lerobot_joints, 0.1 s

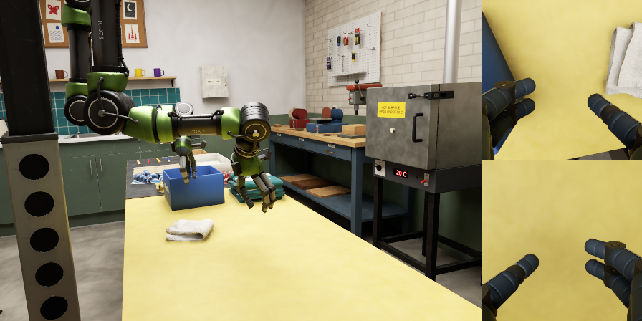R joints 30 -11 101 34 -105 47, 388 -320 946, 24 -5 -97, 20 -97 10, 46, tips 0 -32 146, 12 31 147, -12 31 147. L joints -12 -12 103 37 -101 69, 357 95 952, 10 -2 -99, -57 -82 -4, 53, tips 0 35 145, 12 -34 147, -12 -35 147. Torso joints 840. Base. Camera -110 -1109 1227, 49 86 -17, 86 -50 -4
{"right_j1.pos": 30.3, "right_j2.pos": -10.5, "right_j3.pos": 100.7, "right_j4.pos": 33.6, "right_j5.pos": -104.8, "right_j6.pos": 47.2, "right_grip.pos": 37, "right_thumb_x.pos": 0.0, "right_thumb_y.pos": -32.2, "right_thumb_z.pos": 145.5, "right_index_x.pos": 11.5, "right_index_y.pos": 31.2, "right_index_z.pos": 146.6, "right_middle_x.pos": -11.5, "right_middle_y.pos": 31.4, "right_middle_z.pos": 146.6, "left_j1.pos": -12.2, "left_j2.pos": -12.1, "left_j3.pos": 103.3, "left_j4.pos": 36.9, "left_j5.pos": -100.8, "left_j6.pos": 69.1, "left_grip.pos": 42, "left_thumb_x.pos": 0.0, "left_thumb_y.pos": 35.1, "left_thumb_z.pos": 145.4, "left_index_x.pos": 11.5, "left_index_y.pos": -34.4, "left_index_z.pos": 146.6, "left_middle_x.pos": -11.5, "left_middle_y.pos": -34.5, "left_middle_z.pos": 146.7, "t1.pos": 840.4, "forward.pos": 0.0, "left.pos": 0.0, "turn_left.pos": 0.0}

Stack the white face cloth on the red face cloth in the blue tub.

{"right_j1.pos": 30.7, "right_j2.pos": -10.2, "right_j3.pos": 100.5, "right_j4.pos": 33.6, "right_j5.pos": -104.9, "right_j6.pos": 47.1, "right_grip.pos": 37, "right_thumb_x.pos": 0.0, "right_thumb_y.pos": -33.2, "right_thumb_z.pos": 145.4, "right_index_x.pos": 11.5, "right_index_y.pos": 31.7, "right_index_z.pos": 146.8, "right_middle_x.pos": -11.5, "right_middle_y.pos": 32.0, "right_middle_z.pos": 146.5, "left_j1.pos": -12.2, "left_j2.pos": -12.2, "left_j3.pos": 103.4, "left_j4.pos": 36.9, "left_j5.pos": -100.8, "left_j6.pos": 69.1, "left_grip.pos": 41, "left_thumb_x.pos": 0.0, "left_thumb_y.pos": 34.9, "left_thumb_z.pos": 145.4, "left_index_x.pos": 11.5, "left_index_y.pos": -34.3, "left_index_z.pos": 146.7, "left_middle_x.pos": -11.5, "left_middle_y.pos": -35.2, "left_middle_z.pos": 146.2, "t1.pos": 840.4, "forward.pos": 0.0, "left.pos": 0.0, "turn_left.pos": 0.0}
